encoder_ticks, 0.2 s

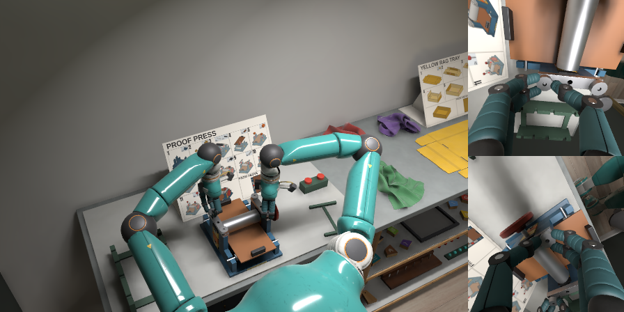R joints 147 81 -90 123 -59 90 110, 387 -178 161, 1 0 -100, -79 62 -1, 14, tips 0 -16 144, 12 16 145, -12 15 145. L joints 133 37 -71 81 -73 102 -107, 490 -26 161, -1 1 -100, -100 5 1, 15, tips 0 16 144, 12 -17 146, -12 -14 146. Torso joints 376. Base. Camera -372 443 1177, 65 -42 -63, -54 -84 0
3718,2966,1023,3453,1381,3074,3299,14,0,-16,144,12,16,145,-12,15,145,3557,2466,1239,2968,1221,3205,830,15,0,16,144,12,-17,146,-12,-14,146,376,0,0,2048

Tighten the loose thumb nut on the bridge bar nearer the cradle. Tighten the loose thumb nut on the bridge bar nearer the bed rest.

3764,2965,971,3453,1393,3059,3625,0,0,-4,138,12,6,142,-12,5,142,3548,2458,1260,2964,1207,3216,500,0,0,4,140,12,-7,142,-12,-6,143,376,0,0,2048
